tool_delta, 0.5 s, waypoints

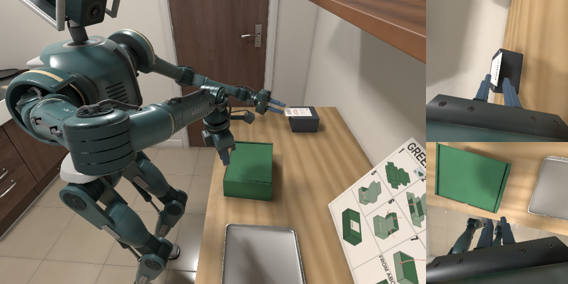R 6 459 573, 11 99 13, 30 9 -95, 17. L 291 559 1051, 84 15 -53, -14 99 6, 26. Base. Camera 1417, -4 57 82, 100 6 0

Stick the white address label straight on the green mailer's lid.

R500500500 L500499513499499498500 B500500500
